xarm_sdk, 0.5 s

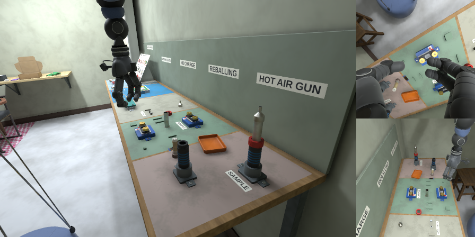R 623 -160 167, 0 1 -100, 64 77 0, 47, tips 0 -36 159, 15 34 160, -15 34 160. Base. Camera 465 -853 383, 43 81 -39, 87 -49 -6
arm.set_servo_cartesian([623.4, -160.1, 167.4, 179.9, -0.4, 139.9])
arm.set_gripper_position(262)
arm.move_thumb(0.0, -35.6, 159.0)
arm.move_index(15.2, 33.8, 160.4)
arm.move_middle(-15.2, 33.8, 160.3)
base.move(0.0, 0.0, 0.0)

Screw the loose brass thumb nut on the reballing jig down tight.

finish()
